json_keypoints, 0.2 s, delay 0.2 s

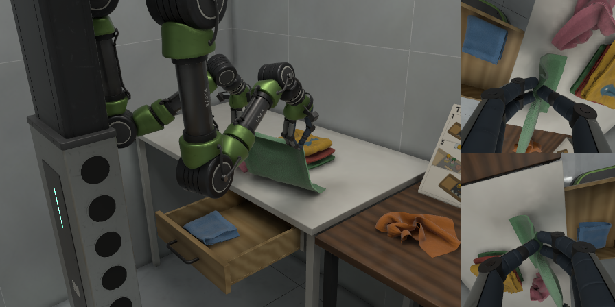R 485 -125 979, 10 6 -99, -99 11 -9, 0, tips 0 -6 142, 12 7 144, -12 9 145. L 462 94 970, 11 -4 -99, 95 30 10, 0, tips 0 7 143, 12 -8 146, -12 -9 146. Base. Camera -414 -1013 1479, 55 75 -38, 79 -61 -5
{"right": {"points": [472.9, -132.3, 1098.0, 495.0, -125.9, 979.8, 475.2, -123.7, 977.9], "thumb": [0.0, -6.3, 141.6], "index": [11.5, 7.1, 144.3], "middle": [-11.5, 8.7, 144.8]}, "left": {"points": [448.5, 98.8, 1088.7, 471.7, 97.4, 970.5, 452.7, 91.5, 968.6], "thumb": [0.0, 7.3, 143.3], "index": [11.5, -8.3, 145.6], "middle": [-11.5, -9.0, 146.0]}, "base": [0.0, 0.0, 0.000]}

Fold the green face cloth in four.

{"right": {"points": [462.7, -145.1, 1158.4, 481.8, -140.0, 1039.6, 462.1, -136.5, 1038.3], "thumb": [0.0, 8.2, 134.2], "index": [11.5, -4.9, 138.2], "middle": [-11.5, -6.2, 137.8]}, "left": {"points": [451.1, 85.6, 1154.2, 470.6, 82.3, 1035.4, 451.3, 77.3, 1034.0], "thumb": [0.0, 1.3, 140.8], "index": [11.5, -3.1, 143.0], "middle": [-11.5, -2.2, 143.0]}, "base": [0.1, 0.0, 0.000]}
